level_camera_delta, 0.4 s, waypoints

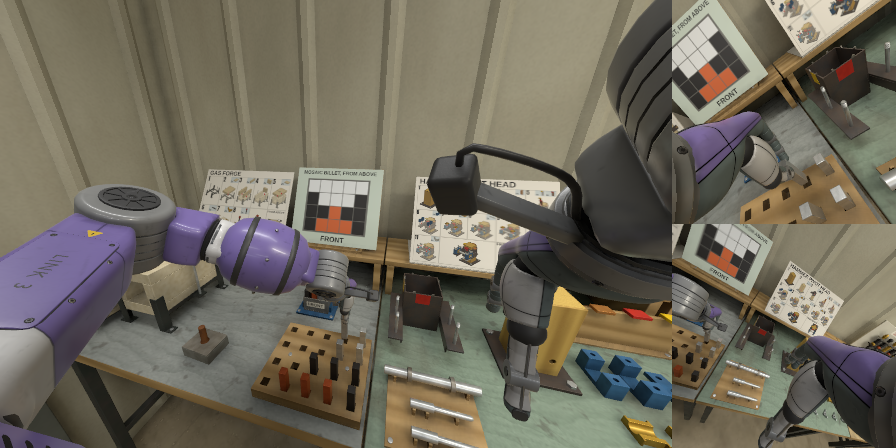R 163 178 162, 0 100 0, 49 0 87, 96, tips 15 -12 123, 21 106 124, 4 106 125, -13 107 122. L 25 410 450, 1 100 4, -23 4 -97, 0, tips 15 -37 124, 16 -61 125, 6 -44 69, -10 -41 61. Base. Camera 1280, 0 34 94, 100 0 0

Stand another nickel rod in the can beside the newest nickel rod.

R500500499 L480450540500500500499t503474488i505526488m500500496r500499496 B500500500
